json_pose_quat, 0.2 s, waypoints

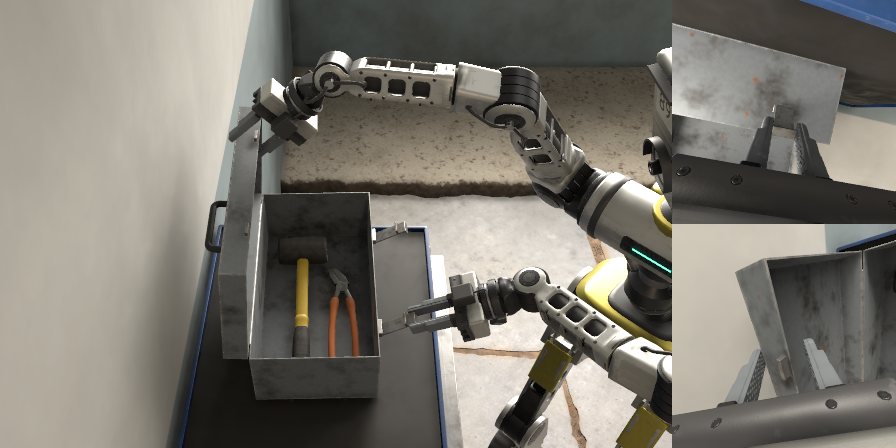R 500 -603 340, 54 -50 -67, -49 46 -74, 47. L 438 -241 114, 69 -63 -37, 67 74 0, 26. Camera 1063 228 1163, -47 -51 -72, -72 69 -1
{"right": {"position": [0.500, -0.603, 0.340], "rotation": [0.163, -0.367, 0.837, -0.370], "gripper": 0.047}, "left": {"position": [0.438, -0.241, 0.114], "rotation": [0.524, 0.299, 0.771, -0.204], "gripper": 0.026}}

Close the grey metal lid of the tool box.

{"right": {"position": [0.470, -0.575, 0.339], "rotation": [0.159, -0.370, 0.840, -0.363], "gripper": 0.053}, "left": {"position": [0.436, -0.240, 0.112], "rotation": [0.516, 0.303, 0.775, -0.202], "gripper": 0.022}}
